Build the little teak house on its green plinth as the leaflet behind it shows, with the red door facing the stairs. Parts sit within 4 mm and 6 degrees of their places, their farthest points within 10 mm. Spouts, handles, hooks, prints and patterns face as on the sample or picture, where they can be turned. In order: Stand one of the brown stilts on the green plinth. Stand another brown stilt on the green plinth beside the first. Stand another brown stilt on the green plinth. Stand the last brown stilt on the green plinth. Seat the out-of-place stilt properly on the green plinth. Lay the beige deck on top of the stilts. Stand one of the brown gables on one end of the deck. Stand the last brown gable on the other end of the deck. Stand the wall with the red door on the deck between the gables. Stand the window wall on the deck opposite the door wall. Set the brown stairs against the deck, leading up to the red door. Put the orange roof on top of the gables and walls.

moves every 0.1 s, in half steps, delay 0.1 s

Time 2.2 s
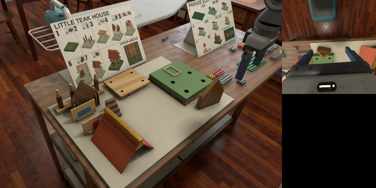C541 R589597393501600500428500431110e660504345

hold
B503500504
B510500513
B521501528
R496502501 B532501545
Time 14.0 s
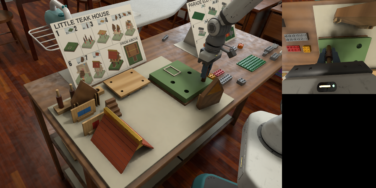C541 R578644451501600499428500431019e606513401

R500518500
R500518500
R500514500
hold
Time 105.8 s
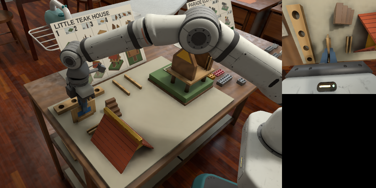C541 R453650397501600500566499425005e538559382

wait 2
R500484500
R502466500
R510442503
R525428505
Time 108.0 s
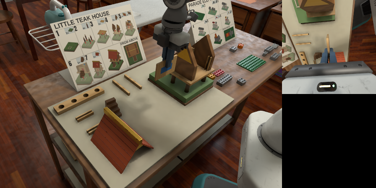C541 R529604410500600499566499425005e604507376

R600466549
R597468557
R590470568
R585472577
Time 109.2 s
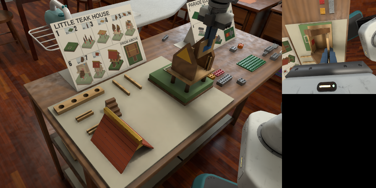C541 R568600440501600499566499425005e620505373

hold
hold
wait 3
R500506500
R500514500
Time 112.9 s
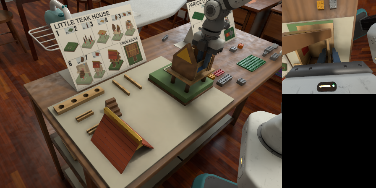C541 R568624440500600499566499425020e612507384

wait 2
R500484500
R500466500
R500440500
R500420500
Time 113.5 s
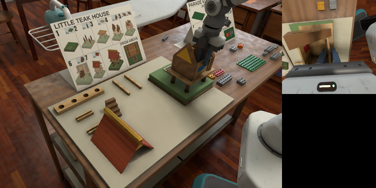C541 R568620440500600499566499425020e613506382

R500408498
R497410494500498500536
R487432478502490500500
R476458459502480500500
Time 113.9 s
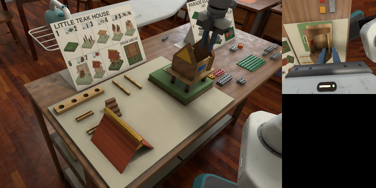C541 R568604439500600499567499425020e619505374

R461486437504470499500
R451508424504464499500
R439520422506460499500
R431526427506460499500
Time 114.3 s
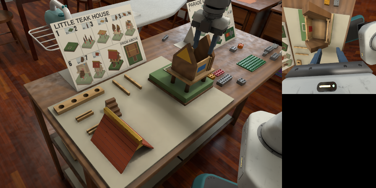C541 R559600426501600503581501442053e623504369

R423528438506460499500
R416532449504460499500
R408534460504460501500
R405538469504460501500
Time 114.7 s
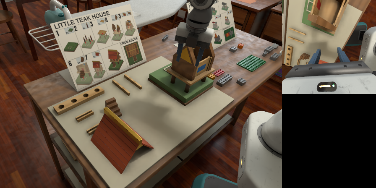C541 R544606414500600507594502467056e618505370

R402540477506460501500
R401540483506458501500
R400542490506458501500
R402542493506460501500
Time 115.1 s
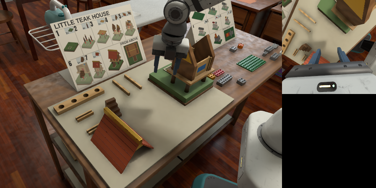C541 R524614410498599511600503495056e602507375

R402544495506460499500
R402546493506460499500
R402548493506460501500
R406550491504460501500
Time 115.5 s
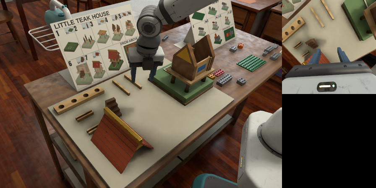C541 R504623408495599514597501523056e585514378

R407552487504460501500
R411554484506460501500
R423558484506466501500
R443560486504474501500
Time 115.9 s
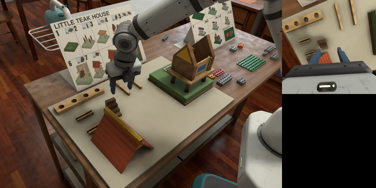C541 R486633406491598515587500549056e569523380

R467552492502484502500
R485540496
R496520501
R500508500
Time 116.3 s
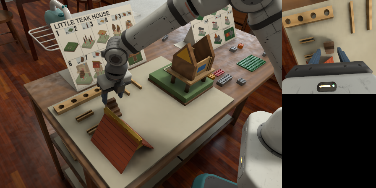C541 R480643404489598516582500557056e560530380

hold
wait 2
R500512502
R500526502
R500550500
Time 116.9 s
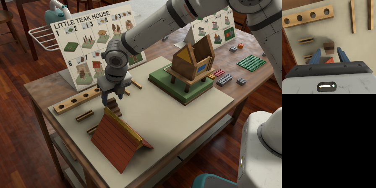C541 R480644404489598516582500557056e559531380

R500562500
R502560500
R500542500
R502522500
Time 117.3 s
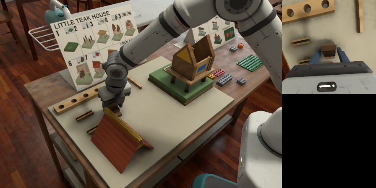C541 R480656404489598516582500557056e554536381

hold
hold
R500498500500498500460
R500498500500498500460
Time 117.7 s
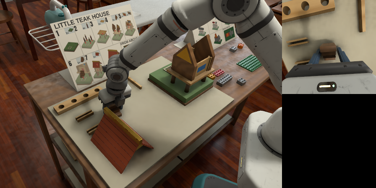C541 R480658404489598516582500557056e553537381

R500500500500500500460
hold
R500500500500500500460
R500498500500500500460
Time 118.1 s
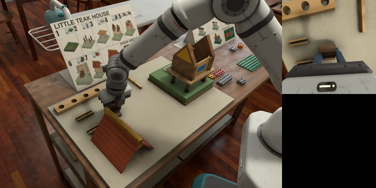C541 R480658404489598516582500558040e553537381

hold
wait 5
R500486500
R502470500500502500500
R505456507500508500500
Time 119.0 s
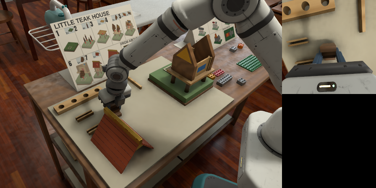C541 R480657404489598516582500558040e553537381

R510452515500516500500
R516464526500526500500
R521480531500534500500
R523492535500540500500
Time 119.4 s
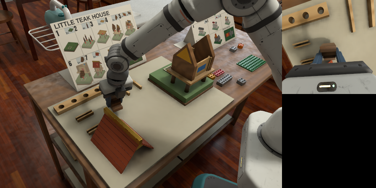C541 R481649407491598517587500549040e558533382

R525494537500540500500
R525496537500540500500
R525496537500540500500
R525496537500542498500
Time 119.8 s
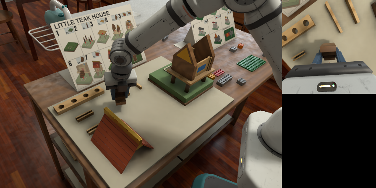C541 R486648414495598519597500523040e559532384

R527494537500542498500
R527494537500542500500
R527494535502540500500
R527494535502540500500
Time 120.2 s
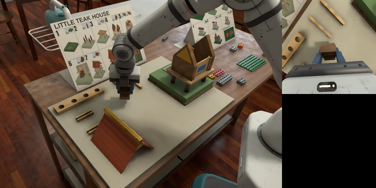C541 R491647421501598519600499497040e560532388

R527494535500540500500
R527494535500540500500
R529494532500542500500
R529494532500542500500
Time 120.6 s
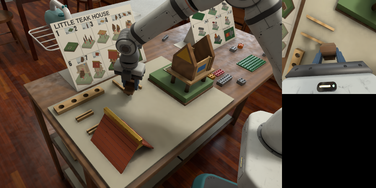C541 R497646429507598518594500466040e562532391

R529494532500540500500
R529494532500540500500
R530494530500540500500
R530494530500542500500
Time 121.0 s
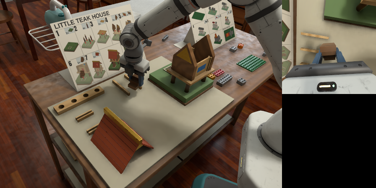C541 R502645434511598516583500444040e564532395

R530494530500542500500
R530494530500540498500
R530494530500540498500
R532494530500540500500
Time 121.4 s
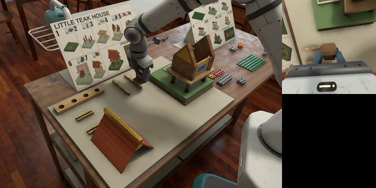C541 R509644441516598512560500420040e566532399

R532494528500540500500
R532494528500540500500
R530494528500542500500
R530494528500542500500
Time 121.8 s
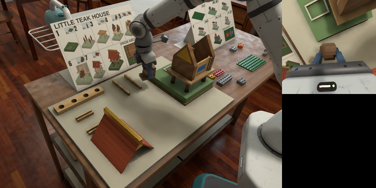C541 R514643446519598507539500408040e568531403

R532494528500540500500
R534494526500540500500
R534494526500540500500
R534494526500542500500
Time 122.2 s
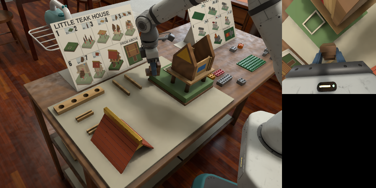C541 R521642453520598501507500400040e571531407

R532494526500542500500
R534494526500542498500
R534494526500540498500
R534496526500540500500
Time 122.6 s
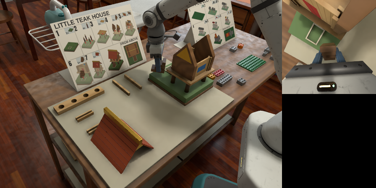C541 R528640458520598495478500402040e575531410

R534496524500540500500
R533494522500540500500
R534494524500540500500
R534494524500540500500
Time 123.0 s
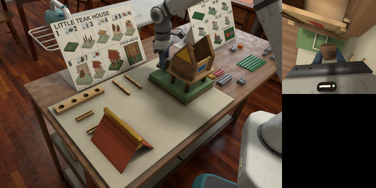C541 R535640463518598490451500413040e579530414

R533498522500540500500
R530510516500534500500
R527522508500526500500
R520530501500514500500
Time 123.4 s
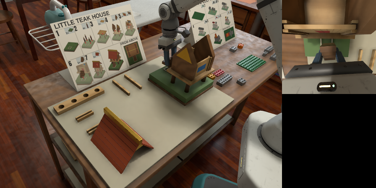C541 R540639466515598486432500427040e583530417

R512528496500506500500
R505518495
hold
hold
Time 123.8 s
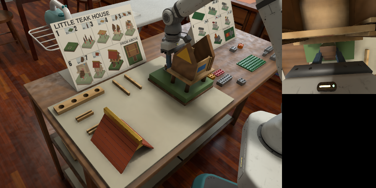C541 R544645467514598485425500434040e583531419

hold
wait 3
R503500495492500501500
R505502493486500502500
R503506495486500502500
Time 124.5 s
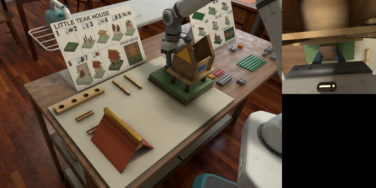C541 R544645466513598485425500434040e583531419

R502508500492500501500
R500508502496500501500
R501504506
R501504506506500499500
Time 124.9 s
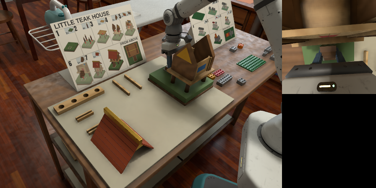C541 R545647466512596477425494434040e583533422

R500506500512500498500
R500508498514500498500
R500510498510500499500
R500506498506500499500
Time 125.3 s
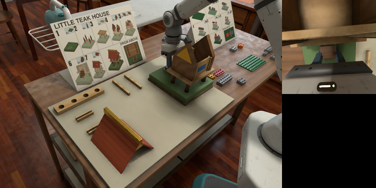C541 R545648466513598482425498434040e583532420

hold
hold
R500502498500500500514
hold
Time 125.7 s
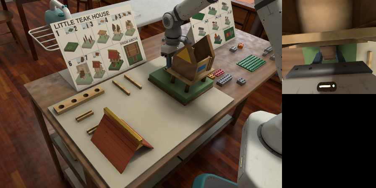C541 R545648466514598485425500434040e582532419

hold
hold
hold
hold
R498486502
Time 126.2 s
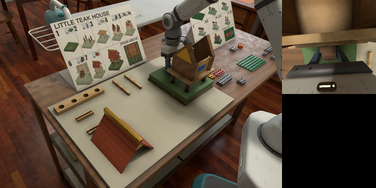C541 R545649466514598485425500434054e582532419

R497468505
R493442509
R489424510
R480420499
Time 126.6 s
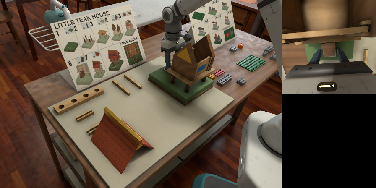C541 R544641467514598485425500434054e584530418

R471432482500500500476
R457454453502500502500
R446474429505500503500
R437488410505500503500
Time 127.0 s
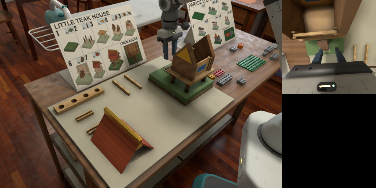C541 R538629463513598486425501434042e585526412

R434492404505500503500
R438494404503500504500
R440492401503500506500
R442492399503500506500
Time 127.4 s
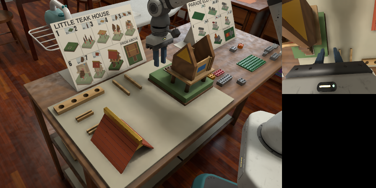C541 R524627442511599489425501434030e582522401

R442492399505500503500
R446492398505498503500
R448494398503498506500
R451492396503500506500
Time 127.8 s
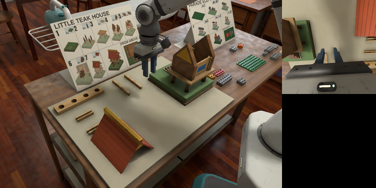C541 R514626425509599493426502433030e579520391

R451492396503500504500
R453492393503500504500
R455492393503500506500
R459492393503500506500
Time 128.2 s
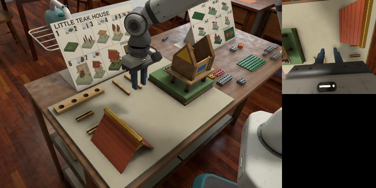C541 R503624401505600496426501433030e577519382

R461492392505500503500
R461494392505500503500
R463496394503498506500
R471508409
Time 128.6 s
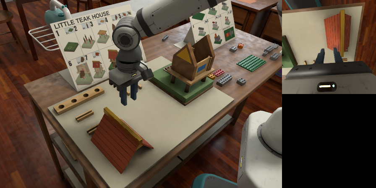C541 R495623379503600499426502433030e574519372

R478520430501500504500
R488530459
R496528482
R500518498500500500500
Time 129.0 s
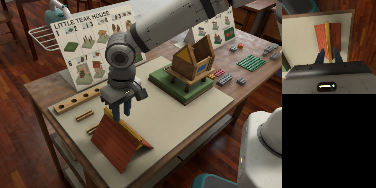C541 R491627367501600500426501433030e571521366

R500508500
hold
hold
hold
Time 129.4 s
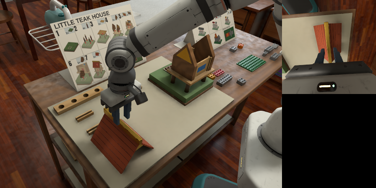C541 R491629367501600500426501433030e570521366

hold
R500512500
R500526500
R500538500
R500538500
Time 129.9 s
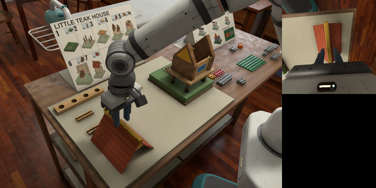C541 R491631367500600500426501433030e569522366

R502524500
R500508500
hold
R500500500500500500470
hold
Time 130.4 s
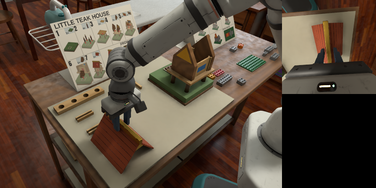C541 R491636367501600500426501433030e566524366

hold
hold
hold
hold
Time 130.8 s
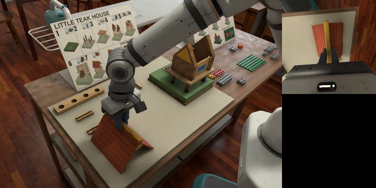C541 R491637367501600500426501433014e566524366

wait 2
R500484502
R501468504500498500500
R502444518500492500500
R507428533500486500500
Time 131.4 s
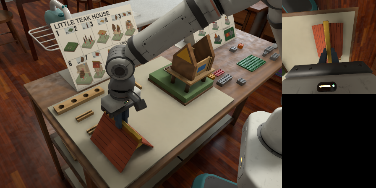C541 R491634367501600500426501432013e568523366

R510422559500476500500
R513424577500466500500
R516428589500462500500
R521430592500460500500
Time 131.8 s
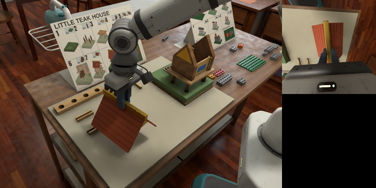C541 R493621375501600500435500424013e575518370

R527430591502460500500
R533434590502460500500
R536436588502460500500
R540436587500460500500
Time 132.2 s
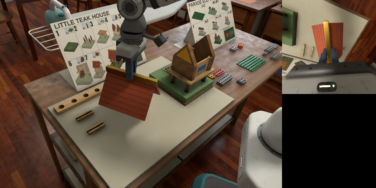C541 R497607393501600500459500409013e582515376

R546440586500460500500
R552444586500460500500
R560446585502460500500
R566448582502460500500
